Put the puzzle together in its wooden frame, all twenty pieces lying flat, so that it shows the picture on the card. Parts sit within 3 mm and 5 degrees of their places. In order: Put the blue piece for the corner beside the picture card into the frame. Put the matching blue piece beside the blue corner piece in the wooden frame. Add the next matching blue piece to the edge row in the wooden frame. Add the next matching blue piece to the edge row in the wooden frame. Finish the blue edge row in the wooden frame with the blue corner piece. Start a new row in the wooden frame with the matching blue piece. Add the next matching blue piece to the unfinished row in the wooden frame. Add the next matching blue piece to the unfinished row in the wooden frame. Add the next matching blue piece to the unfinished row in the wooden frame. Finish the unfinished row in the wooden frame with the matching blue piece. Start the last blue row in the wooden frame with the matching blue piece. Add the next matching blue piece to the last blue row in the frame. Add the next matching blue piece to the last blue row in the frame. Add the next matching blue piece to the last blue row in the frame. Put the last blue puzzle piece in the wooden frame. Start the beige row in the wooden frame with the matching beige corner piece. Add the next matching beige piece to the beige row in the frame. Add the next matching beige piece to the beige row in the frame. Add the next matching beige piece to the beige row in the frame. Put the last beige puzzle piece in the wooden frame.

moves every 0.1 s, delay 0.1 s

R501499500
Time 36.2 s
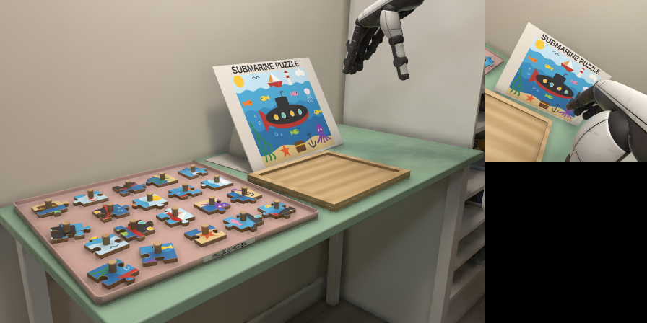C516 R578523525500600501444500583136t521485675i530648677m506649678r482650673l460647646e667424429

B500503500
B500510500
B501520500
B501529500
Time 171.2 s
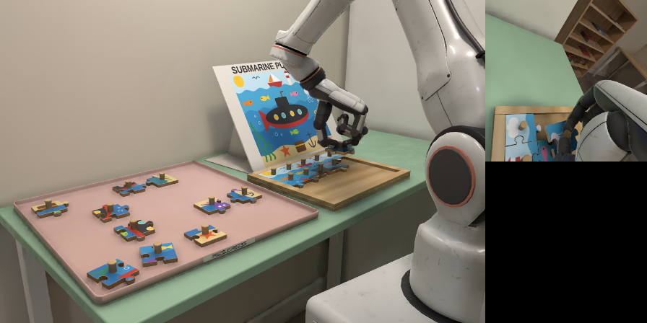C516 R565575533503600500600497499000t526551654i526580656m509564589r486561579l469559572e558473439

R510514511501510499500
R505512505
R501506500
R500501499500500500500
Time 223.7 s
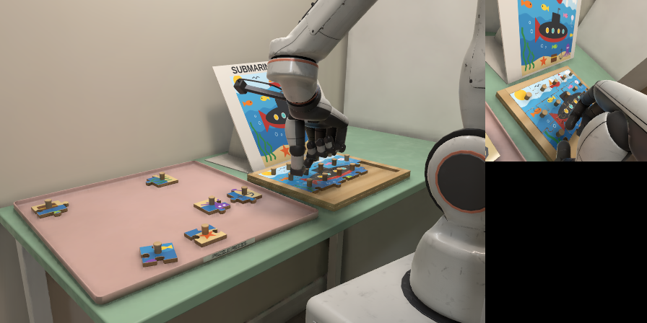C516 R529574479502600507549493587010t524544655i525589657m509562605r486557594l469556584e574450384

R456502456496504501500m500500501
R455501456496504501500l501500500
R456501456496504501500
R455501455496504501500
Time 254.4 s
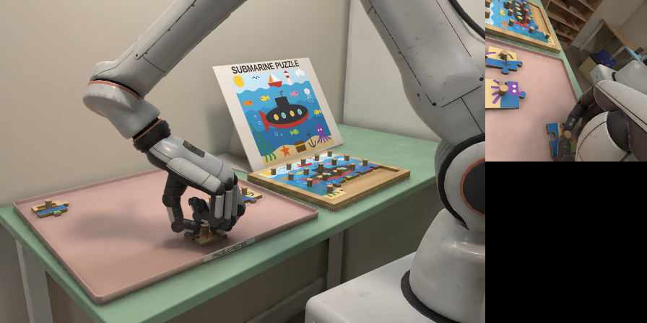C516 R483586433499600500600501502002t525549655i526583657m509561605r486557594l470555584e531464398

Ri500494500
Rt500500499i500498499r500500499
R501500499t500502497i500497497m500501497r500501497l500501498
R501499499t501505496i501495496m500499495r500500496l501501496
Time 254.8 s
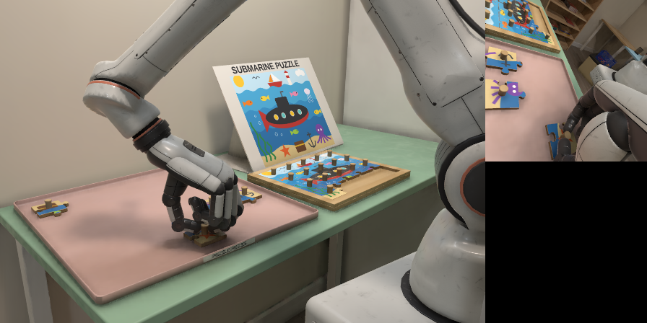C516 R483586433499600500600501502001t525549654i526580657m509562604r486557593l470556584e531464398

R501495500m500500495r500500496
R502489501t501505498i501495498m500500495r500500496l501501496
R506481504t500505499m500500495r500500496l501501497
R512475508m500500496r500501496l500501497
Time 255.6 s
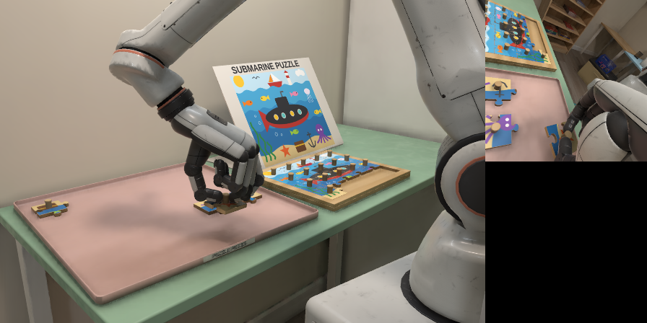C516 R494574442499600500600501502000t524551654i526580656m509562592r486558583l470558575e541458397

R546499534501500498500m500502498r500502498l500501498
R547500534
R548500535501500498500
R548500535501500498500m500501499r499502499
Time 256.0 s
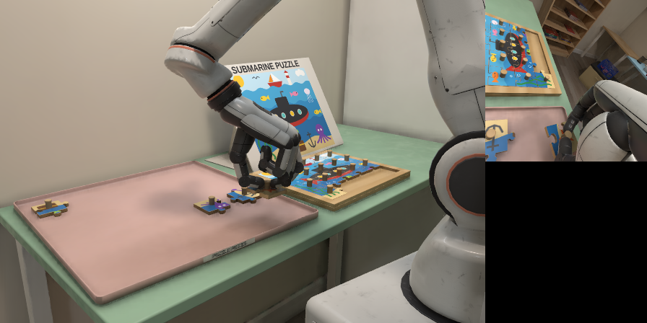C516 R517573459500600500600500502000t524551654i526580656m509563590r486560580l469560573e554455399

R546500535
R547500535502500498500
R547500535
R547501534502500498500
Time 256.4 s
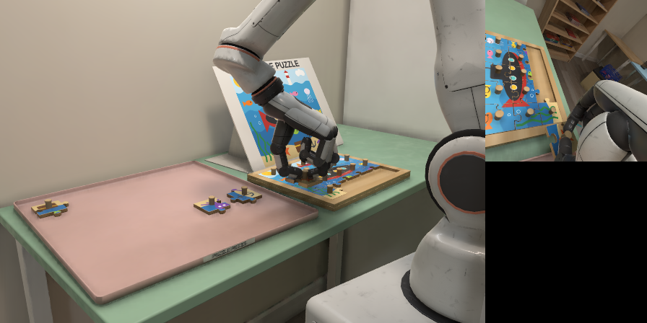C516 R535573472501600500600499502000t524551654i526580656m509564589r485561580l469560572e558454400

R544503533
R541507530501500497500
R532512523
R522516516
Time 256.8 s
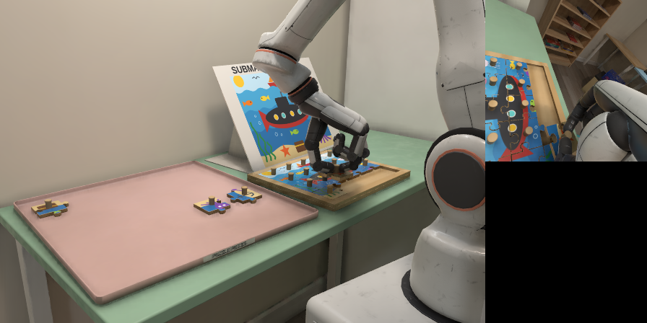C516 R554577486502600500600498503000t524551654i526580656m509564589r485561580l469560572e562455406

R512515509
R504511503
hold
R500501499
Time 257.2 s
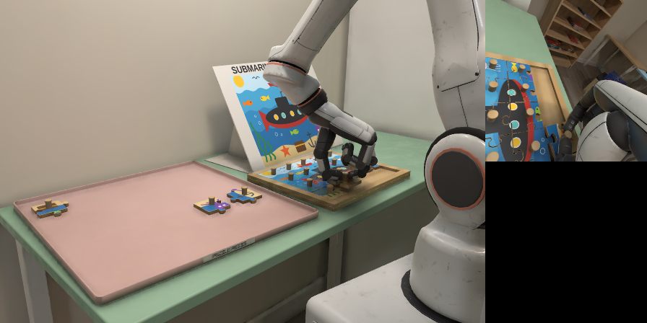C516 R557581489503600501600497503000t524551654i526580656m509564589r485561580l469560572e561456409

hold
R501500499501500500500
hold
hold
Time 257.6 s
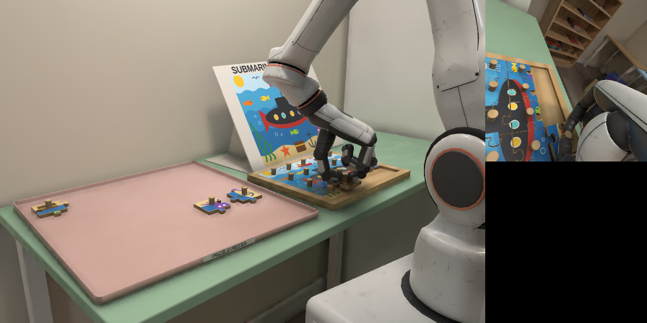C516 R557581489503600502600496503000t524551654i526580656m509564589r485561580l469560572e561456409

hold
R500500500500502500500
R500500499499505499500
R501501499499506499500
R501501500500504500500
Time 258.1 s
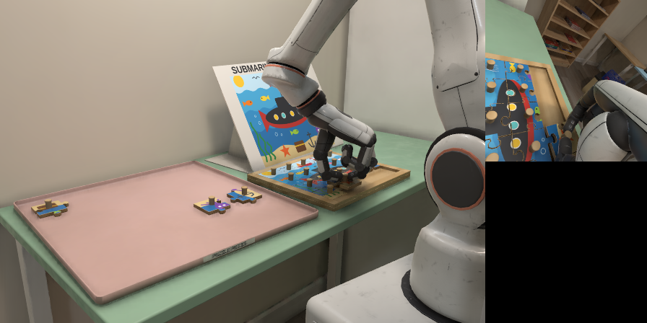C516 R557582488504600501600496499000t524551654i526580656m509564589r485561580l469560572e560456410

R501502500500502500500
R500502500
R500503499
R500504499
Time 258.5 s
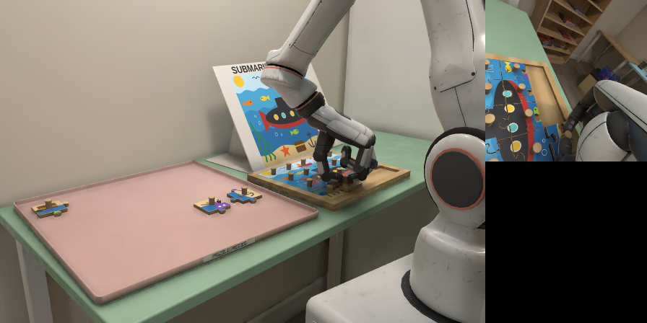C516 R557583489505600501600495495000t524551654i526580656m509564589r485561580l469560572e559457412

R501505499
R501504500
Rt502505499r500500499
R500500499
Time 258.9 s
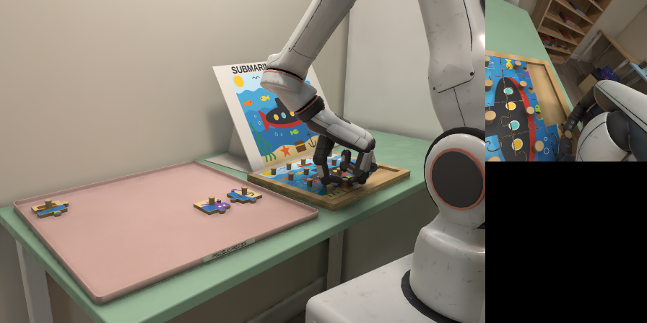C516 R557585489505600501600495495000t524551654i526580656m509564589r485561580l469560572e559457413

R500500499
hold
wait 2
R501499499t501503499i501496499
Rt500501500i500499500
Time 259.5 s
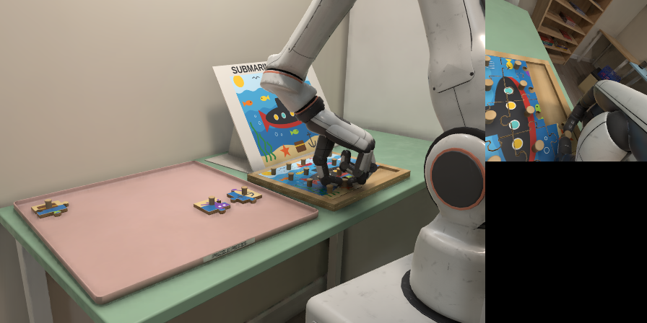C516 R557585488505600501600495495000t525551654i526580656m509564589r485561579l469560572e559457413

R501498500t500499500i500501500
Rt500499500
R500498500t500498499i500502499
R500498500t500498499i499502499
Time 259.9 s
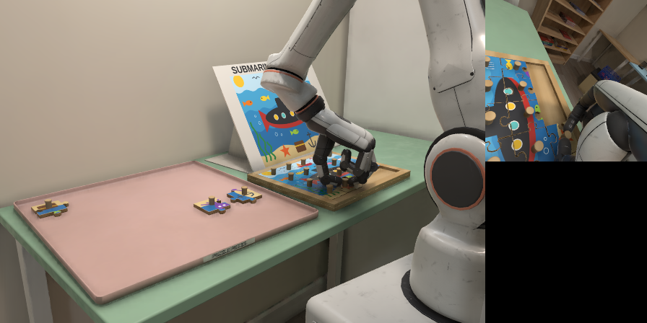C516 R557584488505600501600495495002t525549655i526581657m509564589r485561579l469560572e559457413

R500496500t500496500i499504500
R500493499t500497500
R499489499500499500500t500499500i500503500m500498507r500498506l501497504
R492483498500494500500i500502500m500497510r500498505l500498504
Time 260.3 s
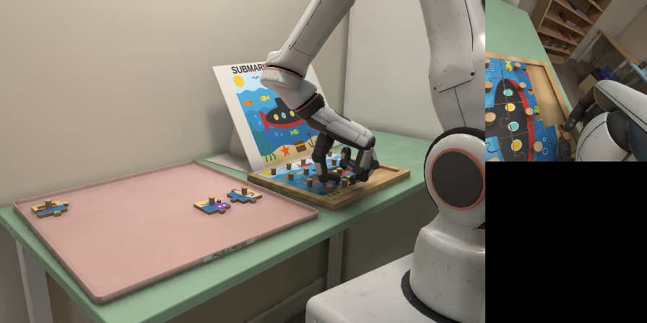C516 R557582488505600501600495495008t525545654i525585656m509564589r485561580l469559572e560457411

R482479497500489500500t500499500i500503500m500498511r500498509l501498507
R468482494499482500500t500499501m500500508r500500506
R457489493499475500500m500501505r500501505
R451495492499471500500m500501503r500500503l500500502
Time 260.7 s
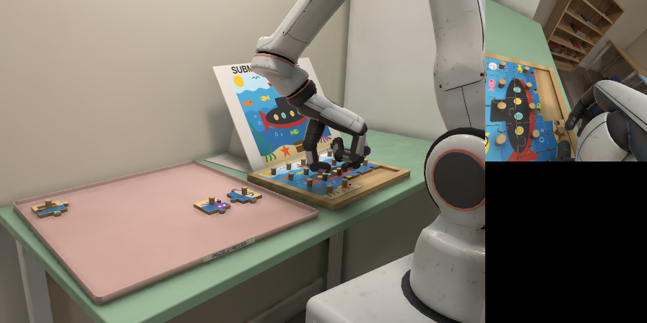C516 R546575487505600501598495517009t525545654i525589656m509561603r486559589l469556580e560454404

R448498492498469501500l500500502
R447499491498468501500r500499502l500500502
R447500491499468502500l501500502
R448500492499469502500m499500501r500499502
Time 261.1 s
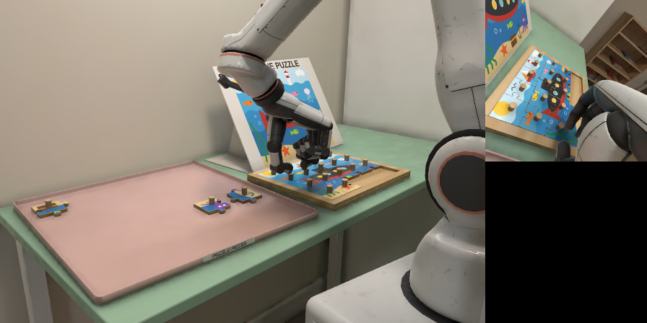C516 R524574483505600501580495560010t524544655i525589656m509562605r486558592l469556583e558453398

R448499492499469502500l501499501
R448499492499469502500l500499501
R448499492499469503500
R448499493498469503500
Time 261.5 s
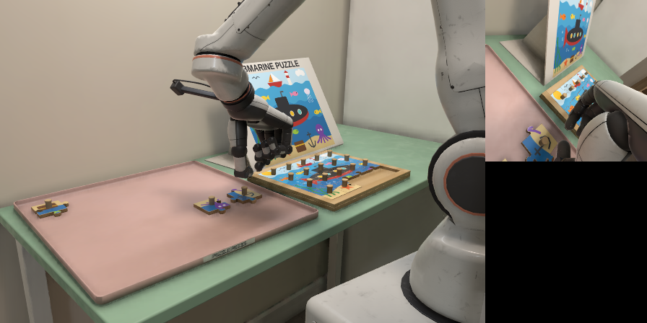C516 R503574480505600501549497587010t525544655i525589656m508562605r486557594l470555584e557453396

R447499493499469503500
R448499492499469503500
R447499492499468502500
R448498493499469502500
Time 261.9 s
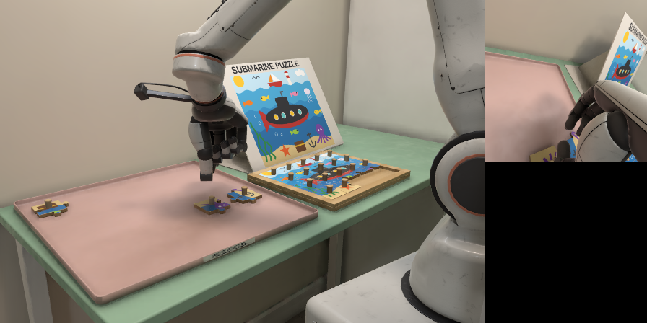C516 R477574476504600500498500600010t525544655i525589656m508562605r486557594l469555584e553454396

R446498492499468503500
R447498492499468503500
R449498493499470503500
R453499494499472503500
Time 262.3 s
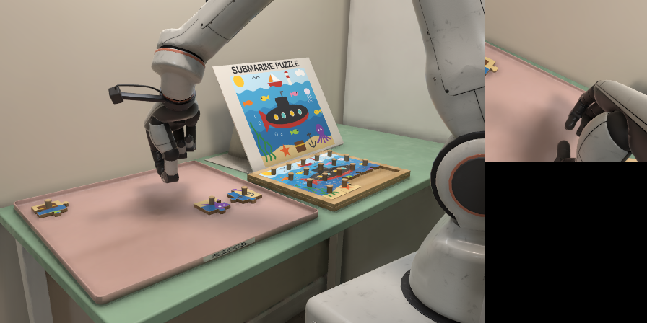C516 R453574472504600501452501588010t525545655i525589656m508562605r486557594l469555584e546457400

R459499495499475503500
R463498495499478504500
R466498496499480504500
R467498496499480503500
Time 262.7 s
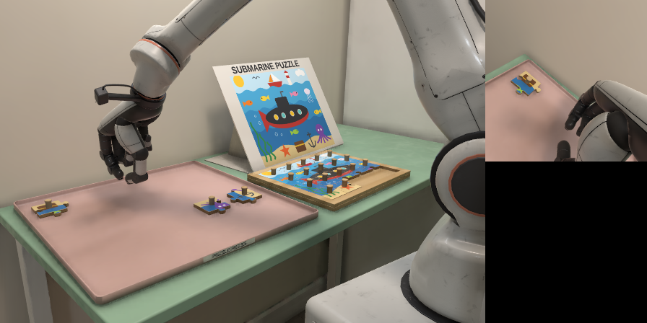C516 R437574470503600501426502568010t525545655i525589656m508562605r486557594l469555584e541460403

R468498496499481502500
R466499496499480502500
R463499495498478503500
R459500494498476503500
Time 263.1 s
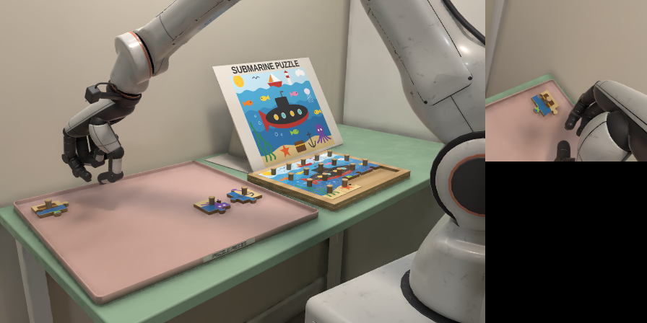C516 R422574468503600501409502542010t525545655i525589656m508562605r486557594l469555584e533466408

R456502494499475503500
R461507495499477503500
R471512496498482503500
R483513498498490503500
